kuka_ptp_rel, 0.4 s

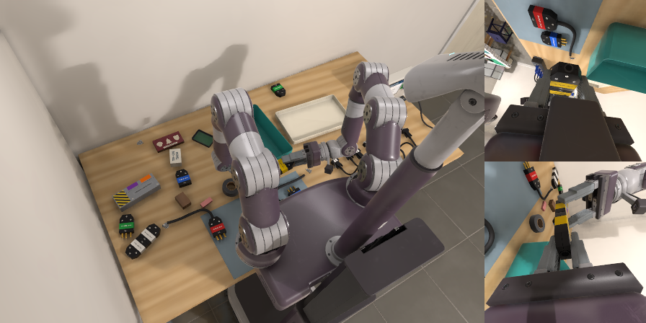R joints 28 54 30 117 -95 -72 71, 323 -89 986, 28 93 -26, 12 23 97, 23. L joints -7 33 30 116 86 44 11, 319 2 977, -11 -69 -71, 99 -4 -12, 49. Torso joints 810. Base. Camera -182 441 2044, 45 -31 -84, -47 -88 7

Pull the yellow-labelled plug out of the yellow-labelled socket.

R: PTP_REL {A1 2.11, A2 -0.19, A3 -0.52, A4 -0.05, A5 -2.25, A6 0.46, A7 0.88}
R: GRIP(0.0)
L: PTP_REL {A1 0.21, A2 -0.28, A3 -0.47, A4 0.37, A5 -1.10, A6 -0.98, A7 1.03}
L: GRIP(39.2)
